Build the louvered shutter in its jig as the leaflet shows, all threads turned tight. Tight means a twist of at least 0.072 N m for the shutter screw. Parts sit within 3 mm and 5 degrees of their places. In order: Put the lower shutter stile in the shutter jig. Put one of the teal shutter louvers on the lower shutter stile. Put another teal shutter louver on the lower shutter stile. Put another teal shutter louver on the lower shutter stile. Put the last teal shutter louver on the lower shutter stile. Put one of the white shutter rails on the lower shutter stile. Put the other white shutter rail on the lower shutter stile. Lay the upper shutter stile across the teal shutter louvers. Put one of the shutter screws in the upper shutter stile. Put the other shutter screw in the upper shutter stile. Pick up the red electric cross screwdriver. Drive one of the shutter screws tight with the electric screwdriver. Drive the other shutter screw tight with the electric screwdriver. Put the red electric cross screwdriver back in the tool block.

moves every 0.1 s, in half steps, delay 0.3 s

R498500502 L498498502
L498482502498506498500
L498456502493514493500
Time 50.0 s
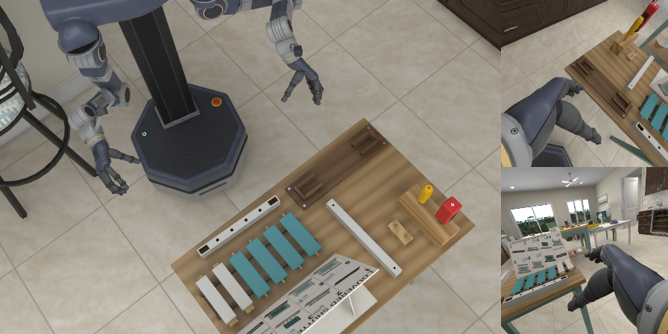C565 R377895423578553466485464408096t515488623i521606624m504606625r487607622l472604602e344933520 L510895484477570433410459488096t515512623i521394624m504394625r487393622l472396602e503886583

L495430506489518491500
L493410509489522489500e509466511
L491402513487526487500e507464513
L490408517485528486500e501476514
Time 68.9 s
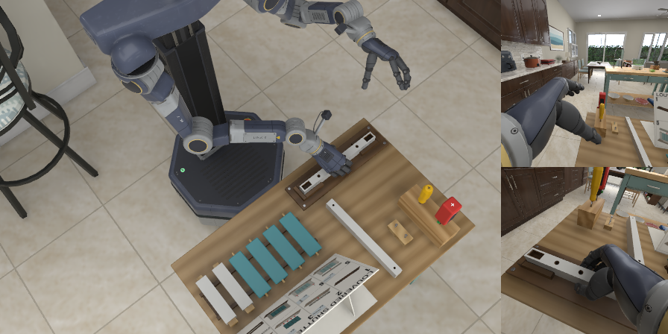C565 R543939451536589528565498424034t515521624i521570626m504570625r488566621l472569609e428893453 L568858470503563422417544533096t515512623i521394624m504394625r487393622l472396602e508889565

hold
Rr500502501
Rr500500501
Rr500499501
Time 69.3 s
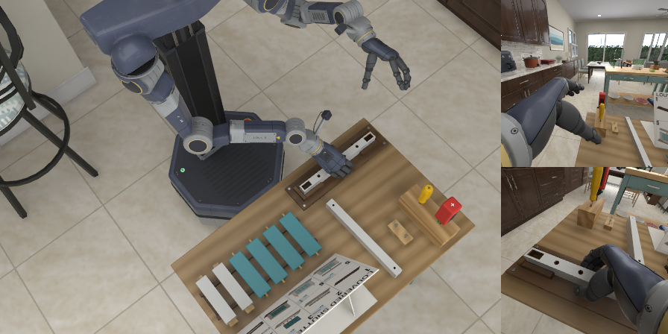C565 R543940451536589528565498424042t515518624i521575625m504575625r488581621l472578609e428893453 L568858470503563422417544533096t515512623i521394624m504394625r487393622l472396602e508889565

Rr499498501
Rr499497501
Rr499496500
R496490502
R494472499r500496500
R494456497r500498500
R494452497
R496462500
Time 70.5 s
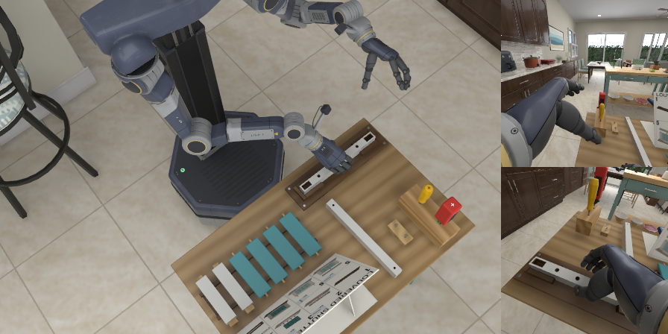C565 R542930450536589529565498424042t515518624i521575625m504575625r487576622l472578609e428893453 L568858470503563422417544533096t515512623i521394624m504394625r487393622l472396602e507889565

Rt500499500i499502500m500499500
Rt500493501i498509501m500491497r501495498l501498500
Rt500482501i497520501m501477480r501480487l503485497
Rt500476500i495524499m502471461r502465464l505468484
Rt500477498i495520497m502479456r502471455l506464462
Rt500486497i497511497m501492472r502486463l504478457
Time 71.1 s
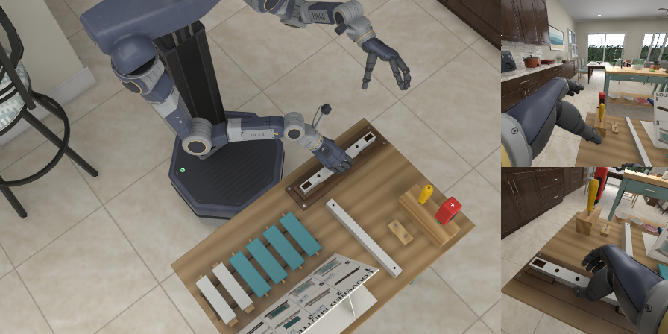C565 R543929450536589529565498424046t515514625i520581626m504570623r488572621l473577609e428893453 L568858470503563422417544533096t515512623i521394624m504394625r487393622l472396602e508889565

Rr501498482l501494472
Rm500500496l500500490
Rr500501495l500500495
hold
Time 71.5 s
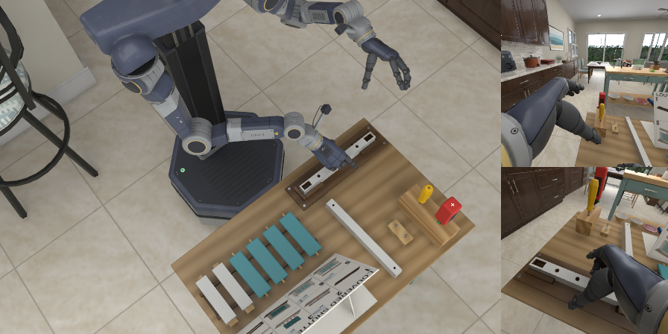C565 R543929450536589529565498424070t515489623i515605624m506544577r490539572l479538568e428893453 L568858470503563422417544533096t515512623i521394624m504394625r487393622l472396602e507889565

Rr500500498l500500498
Rr500500499l500500499
hold
hold
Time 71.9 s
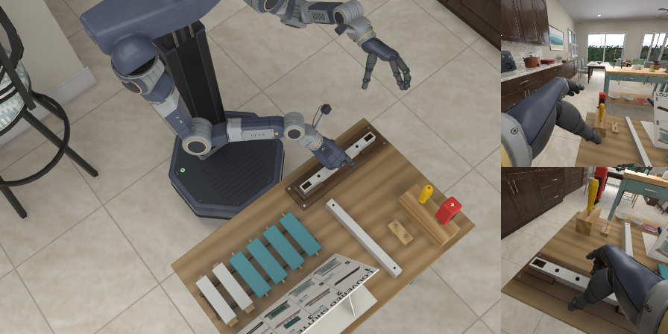C565 R543929450536589529565498424071t515488623i515604624m506544575r490540566l478539560e428893453 L568858470503563422417544533096t515512623i521394624m504394625r487393622l472396602e507889565

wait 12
R494494495490490501500t500512502i500493501
R491492491480480502500t500518502i500488501
R487488485476476504500t500516501i500489500
R482488478474476503500t500511500i500494499
R477486470474476503500t500504500i500492499
R475488467474476503500t500505500i500496500
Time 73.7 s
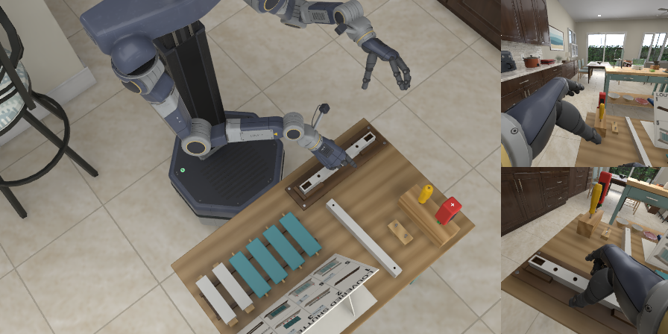C565 R542929449533591524570493429057t515498624i515596627m506544575r490540566l478539560e427893452 L568858470503563422417544533096t515512623i521394624m504394625r487393622l472396602e507889565

R473490465476476504500t501516499i501486500m500500498r500501498l501501498
R473492465476476504500t500500499i500499500m500500499r500501500l501500500
R474494463474476503500t501511499i501485499m500500498r500500499l500500499
R472498463474476503500t500495500i500502500m500500501r500500501l500500501
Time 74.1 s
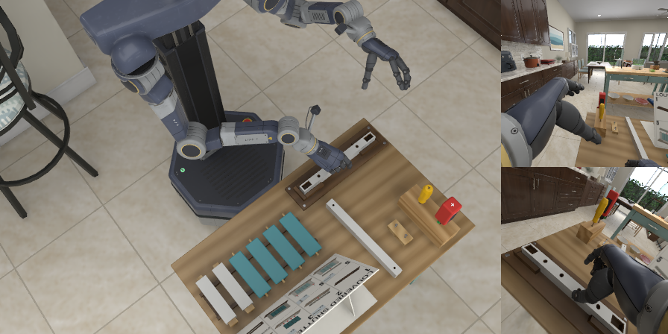C565 R537926442527596511582482446042t515508625i515586625m506544575r490540566l478539560e423894449 L568858470503563422417544533096t515512623i521394624m504394625r487393622l472396602e507889565

R472498461476476502500e474502483
R472498461476476502500i499507500
R472500461474476503500
R470502461474476503500
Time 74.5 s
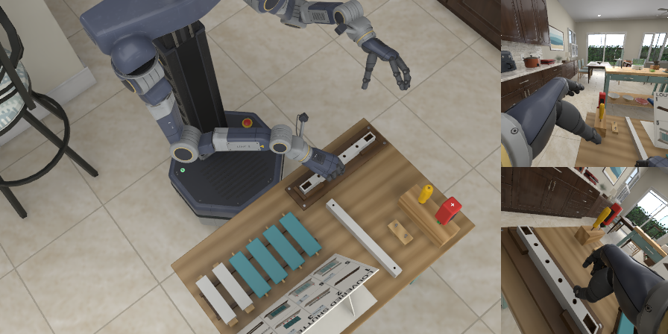C565 R532925434524597497591476466027t516518624i516575625m506544573r490540565l479539559e418895447 L568858470503563422417544533096t515512623i521394624m504394625r487393622l472396602e507889565

R470502461474476503500
R468504459474476503500
R468506457474476503500
R468506457476474504500
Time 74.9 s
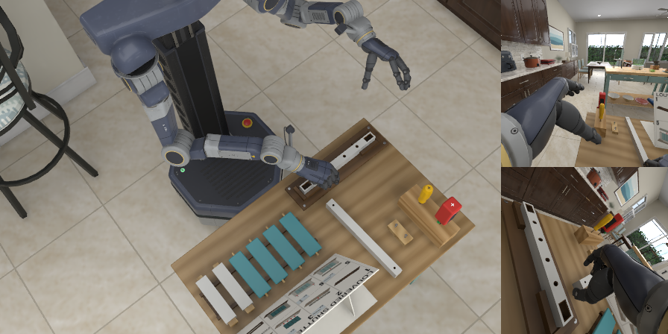C565 R526926424524595482596473488036t515512624i515582625m506544574r490540566l479539559e412895445 L568858470503563422417544533096t515512623i521394624m504394625r487393622l472396602e508889565

R466508456476474504500
R464508454474476501500
R464510454474476501500
R462510454474476503500
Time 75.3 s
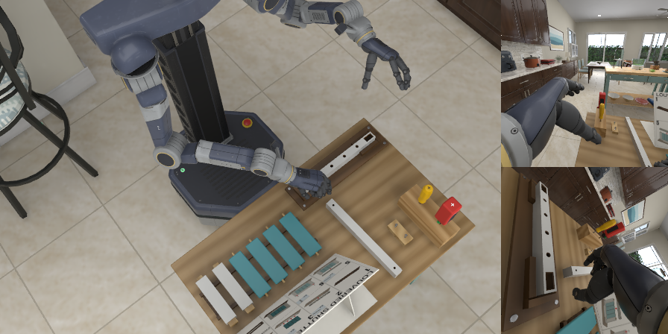C565 R520927414527591468596476512036t515512624i515582625m506544574r490540566l479539559e406895443 L568858470503563422417544533096t515512623i521394624m504394625r487393622l472396602e508889565

R462510454474476503500
R464510454474476503500
R464512456474474503500e473486471
R468514461476474504500
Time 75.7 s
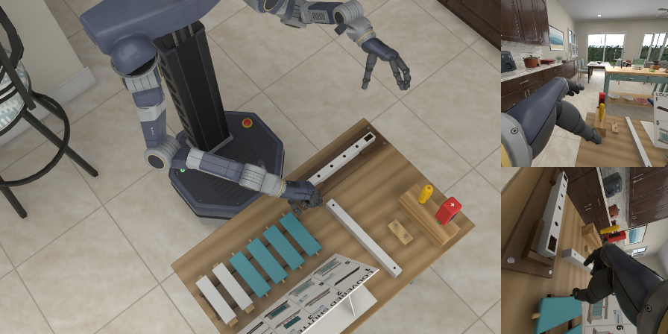C565 R512929404532584456592482534036t515512624i515582625m506544574r490540566l479539559e400895440 L568858470503563422417544533096t515512623i521394624m504394625r487393622l472396602e508889565

R475516469476476504500
R484518480478478502500
R491512491486488501500
R496502498494496501500
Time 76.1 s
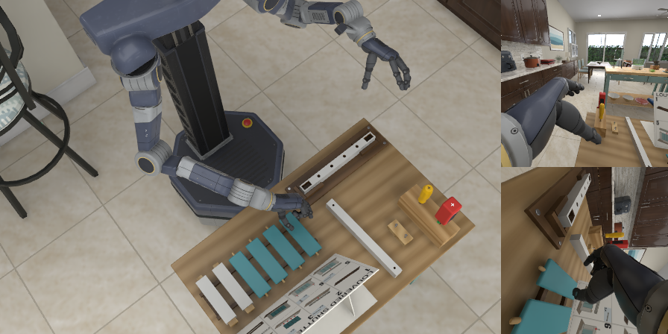C565 R505931394540575447584492553036t515512624i515582625m506544574r490540566l479539559e394892436 L568858470503563422417544533096t515512623i521394624m504394625r487393622l472396602e508889565

R498498500
hold
hold
R500518500
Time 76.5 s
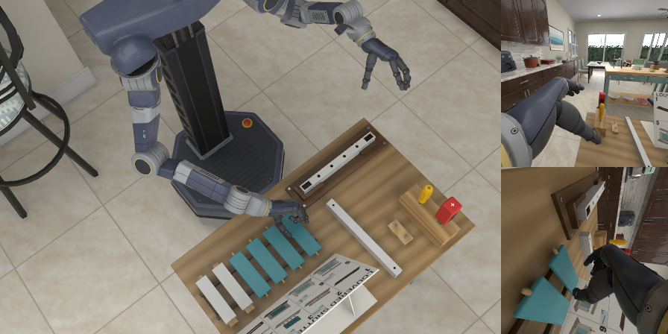C565 R504934391545569444579500562036t515512624i515582625m506544574r490540566l479539559e392891434 L568858470503563422417544533096t515512623i521394624m504394625r487393622l472396602e508889565

R500538500
R500542502498500500500
R500534502
R498518502
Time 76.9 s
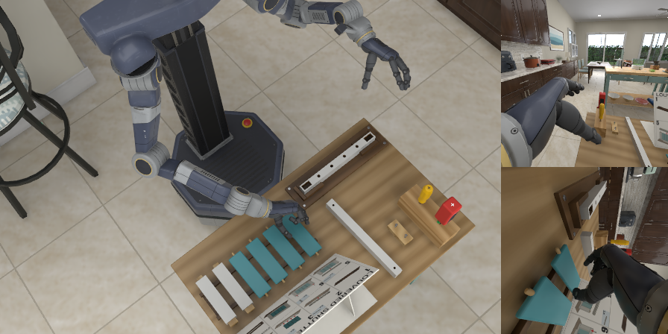C565 R504937390544570444579500562036t515512624i515582625m506544574r490540566l479539559e393891434 L568858470503563422417544533096t515512623i521394624m504394625r487393622l472396602e508889565

hold
R498500502
hold
Rt500505500i500496500
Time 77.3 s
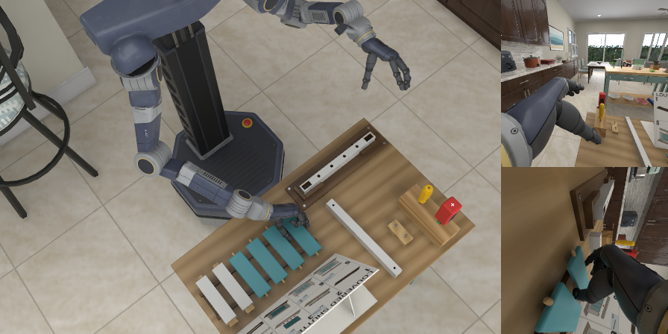C565 R504943390545569443579500562036t515512624i515582625m506544574r490540566l479539559e394892435 L568858470503563422417544533096t515512623i521394624m504394625r487393622l472396602e508889565

Rt500506500i500495500
Ri500495500
Rt499500500i500499500
Rt500512498i501487498m500500498r500500499l500500499
Rt502525495i503475495m500500497r500500497l500500497
Rt503534491i504467491m500500497
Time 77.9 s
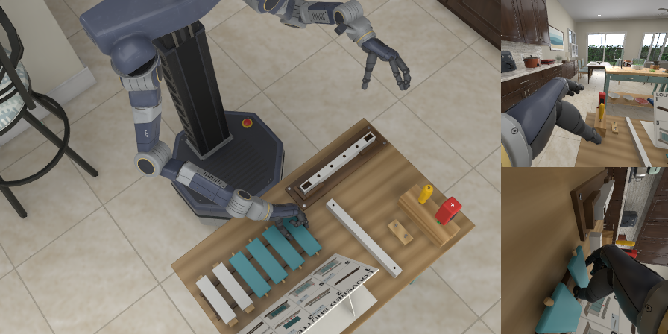C565 R504943390544569443579500562030t515516624i515579625m506544574r490540566l479539559e394892435 L568858470503563422417544533096t515512623i521394624m504394625r487393622l472396602e508889565

Rt503531492i504470492m500500497r500500497
Rt502530492i503471492m500500497r500500497l501501498
Rt502526494i502476494m500500497l501501498
Rt502521496i502479496m500500497r500500497l501501498
R498494500t501515498i502486498m500500497r500500497l500500498
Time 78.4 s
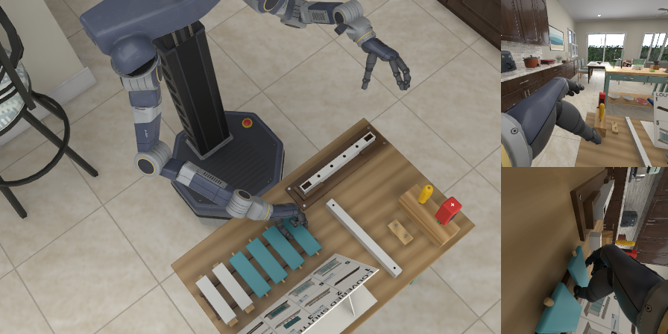C565 R504943391545569443579500562028t515517624i515576625m506544571r490540563l479539557e394892435 L568858470503563422417544533096t515512623i521394624m504394625r487393622l472396602e508889565

R498470500t501512498i502489498m500500497l500500498
R498446502502500500500t501510499i501491499m500500497r500501497l500500498
R502442504508504501500t501509499l500501498
R507448509516510502500t501512498i501488498m500501498
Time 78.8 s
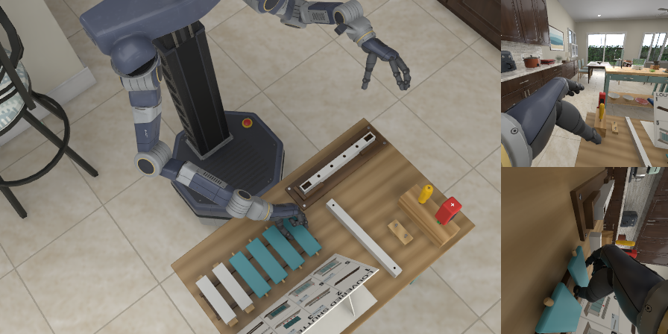C565 R504943390544569443579500562028t515517624i515577625m506544567r490540559l479540554e394892435 L568858470503563422417544533096t515512623i521394624m504394625r487393622l472396602e508889565

R518458524524514502500t501516497i502485497r499501499
R526464537530516503500t501517497i502484497
R535468548532516501500t501518497i502483497r499502499
R539472552530518501500t501519497i501482497
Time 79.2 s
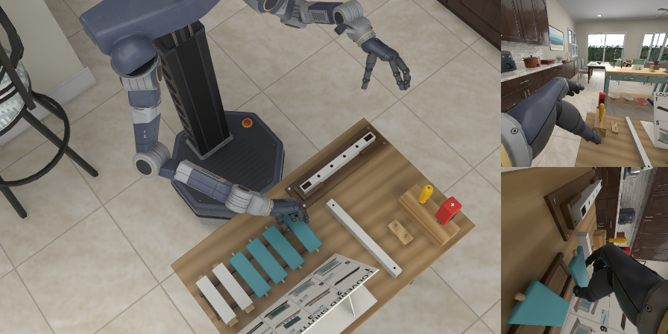C565 R505931392542573446581497559029t516517624i515577625m506544564r491541557l479541552e394891433 L568858470503563422417544533096t515512623i521394624m504394625r487393622l472396602e508889565

R540474556530518503500t501519496e533490487
R540474556532516503500
R541474554532516501500t501517497i502482497
R541474552532518501500t501516497i502483497
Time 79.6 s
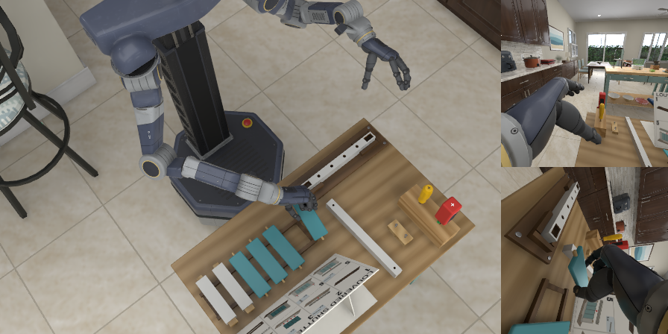C565 R512925402535585460587487547029t516517624i516577625m506545563r490543556l478541551e400890432 L568858470503563422417544533096t515512623i521394624m504394625r487393622l472396602e508889565

R541476552532518501500t501515497i502484497
R539476550532518501500t500514498i501485498
R537476550532516503500
R537476550532516503500
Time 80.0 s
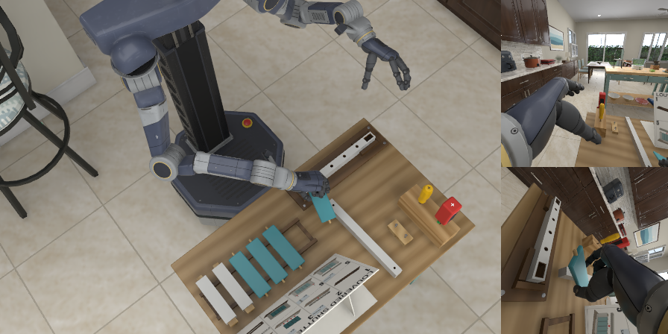C565 R521920414528593477593479531028t516518624i515577625m506545563r490543556l478541551e408888430 L568858470503563422417544533096t515512623i521394624m504394625r487393622l472396602e507889565

R537478548530518501500
R537478548530518501500t501514498i502486498
R538476546532516501500t501513498i502488498
R536476546532516501500t501512498
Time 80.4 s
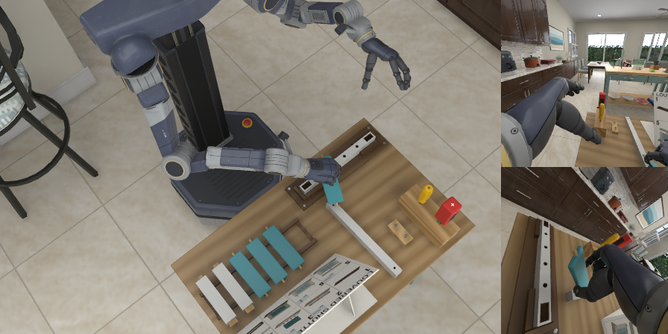C565 R530915426524597497596477513029t515517624i514577625m506545563r490543556l478541551e417886430 L568858470503563422417544533096t515512623i521394624m504394625r487393622l472396602e507889565

R536478546532518503500
R536478546532518503500t501513498i501487498
R534480546530516501500t501515498i501486498
R534482546530516501500t501516497i501485497
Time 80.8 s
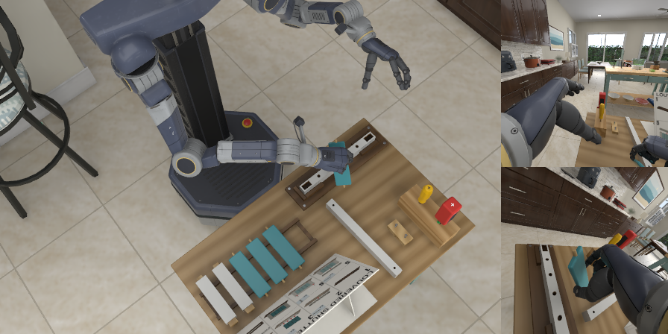C565 R539911437523596518597477494029t515517624i515577625m506545563r490543556l478541551e425884431 L568858470503563422417544533096t515512623i521394624m504394625r487393622l472396602e507889565

R532484545532518503500e529490509
R530486543532518503500t501515498
R526492537530516501500i502486498
R523500532530516501500
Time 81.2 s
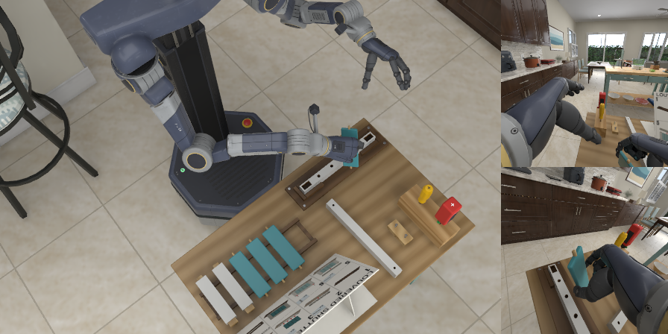C565 R547906448524590537596483477029t515517624i515577625m506545563r490543556l478541551e433882434 L568858470503563422417544533096t515512623i521394624m504394625r487393622l472396602e507889565

R516510524530516501500
R507518515528516503500
R501514506518510502500
hold
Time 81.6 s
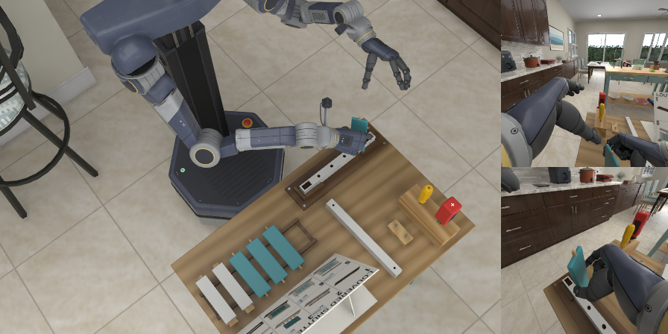C565 R554905457528579554592493462029t515517625i515577625m506545563r490543556l478541551e438881437 L568858470503563422417544533096t515512623i521394624m504394625r487393622l472396602e508889565

Rt501514498i501486498
hold
hold
hold
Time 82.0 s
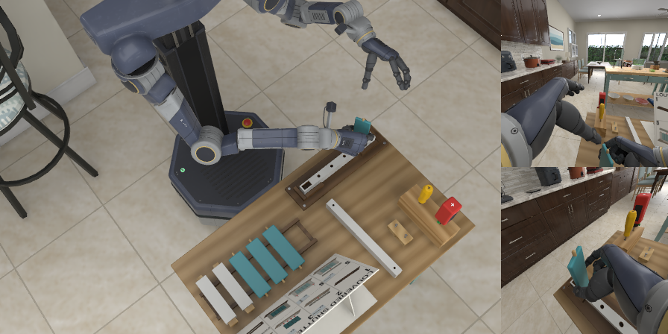C565 R555907460531572562589500455029t515517625i515577625m506545563r490543556l478541551e438882440 L568858470503563422417544533096t515512623i521394624m504394625r487393622l472396602e508889565

hold
R496496502
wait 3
R494506501
R492514501498500500500t501513498i501487498
